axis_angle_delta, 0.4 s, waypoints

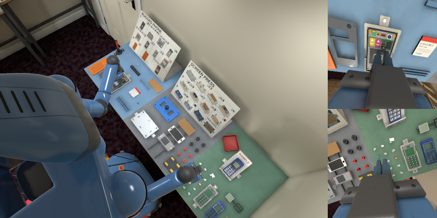R 443 -291 150, 42 -8 -91, -20 -98 0, 6. L 447 523 39, 0 0 -100, 0 -100 0, 11. Base. Camera 187 -316 1407, 25 31 -92, 79 -62 0

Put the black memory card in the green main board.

right position: 0.0 0.0 0.0; gripper: 0.8
left position: 0.2 0.1 -0.4; rotation: 0.02 1.00 0.00 7.0; gripper: 0.9
base: 0.0 0.0 0.0
